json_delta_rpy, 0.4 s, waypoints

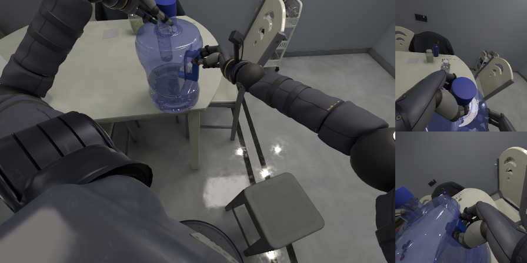R 520 400 954, -32 89 -33, 94 34 0, 17, tips 14 32 124, 23 64 125, 4 64 126, -13 65 121, -28 61 109. L 483 476 1072, 59 -43 -68, -57 -82 1, 46, tips 13 -20 124, 20 -80 125, 3 -83 125, -14 -79 121, -28 -77 109. Camera 107 50 1313, 43 36 -83, 64 -77 0

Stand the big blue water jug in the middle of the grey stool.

{"right": {"position": {"x": -4.2, "y": 3.0, "z": 44.5}, "rotation": {"roll": 0.9, "pitch": -0.1, "yaw": 0.4}, "grip": 0.03, "thumb": {"thumb_x": 6.8, "thumb_y": 42.1, "thumb_z": -23.1}, "index": {"index_x": -2.8, "index_y": -22.2, "index_z": -9.3}, "middle": {"middle_x": 0.5, "middle_y": -14.1, "middle_z": -5.5}, "ring": {"ring_x": 0.9, "ring_y": -5.8, "ring_z": -2.0}, "little": {"little_x": 0.9, "little_y": 0.5, "little_z": 0.0}}, "left": {"position": {"x": 3.1, "y": -12.5, "z": 39.1}, "rotation": {"roll": 0.1, "pitch": -1.1, "yaw": -0.6}, "grip": 0.32, "thumb": {"thumb_x": 7.4, "thumb_y": -43.0, "thumb_z": -18.0}, "index": {"index_x": 0.1, "index_y": 25.9, "index_z": -5.9}, "middle": {"middle_x": 1.3, "middle_y": 15.5, "middle_z": -3.1}, "ring": {"ring_x": 1.1, "ring_y": 6.1, "ring_z": -1.0}, "little": {"little_x": -0.1, "little_y": 0.2, "little_z": 0.0}}}
